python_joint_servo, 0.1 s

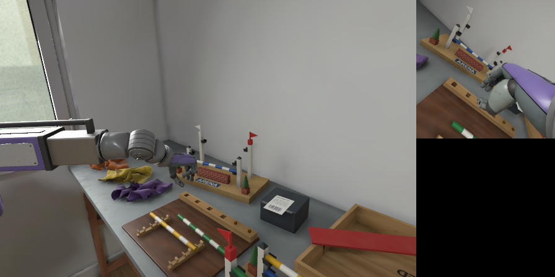R joints 55 90 107 41 -58 -59, 541 -487 135, 21 -4 -98, 97 -13 22, 22, tips 15 29 122, 24 66 123, 7 66 123, -9 31 78, -18 32 71. Torso joints 609. Base. Camera -5 -992 512, 77 57 -30, 58 -81 -4
arm.servo_j([0.957, 1.567, 0.107, 0.707, -1.017, -1.032])
arm.gripper.move(0.022)
arm.move_thumb(0.015, 0.029, 0.122)
arm.move_index(0.024, 0.066, 0.123)
arm.move_middle(0.007, 0.066, 0.123)
arm.move_ring(-0.009, 0.031, 0.078)
arm.move_little(-0.018, 0.032, 0.071)
torso.move(0.609)
base.move(0.000, 0.000, 0.000)

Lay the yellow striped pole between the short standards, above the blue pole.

arm.servo_j([1.029, 1.547, 0.091, 0.710, -1.047, -1.074])
arm.move_middle(0.006, 0.066, 0.123)
